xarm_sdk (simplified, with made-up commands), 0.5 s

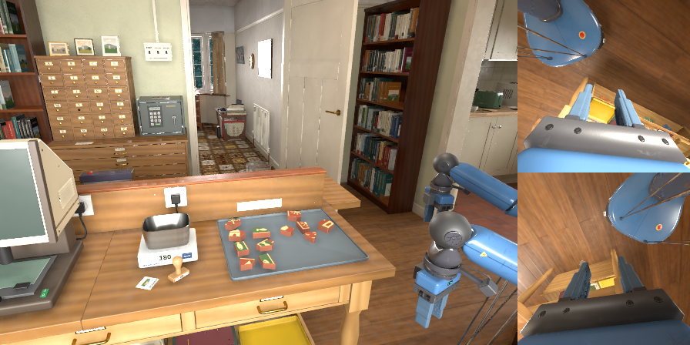R 270 -251 95, 0 0 -100, -57 82 0, 50. L 269 248 95, 0 0 -100, 49 87 0, 42. Base. Camera 342 930 642, 45 -83 -34, -88 -48 0
right.set_servo_cartesian([269.8, -251.5, 94.7, -180.0, 0.0, -145.5])
right.set_gripper_position(452)
left.set_servo_cartesian([269.2, 248.3, 94.8, -180.0, 0.1, 150.9])
left.set_gripper_position(380)
base.move(0.0, 0.0, 0.0)

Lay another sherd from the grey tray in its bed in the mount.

right.set_servo_cartesian([270.6, -251.7, 94.5, -180.0, -0.1, -145.5])
left.set_servo_cartesian([269.8, 248.0, 94.7, -179.9, 0.1, 150.9])
base.move(22.1, 129.2, -9.5)
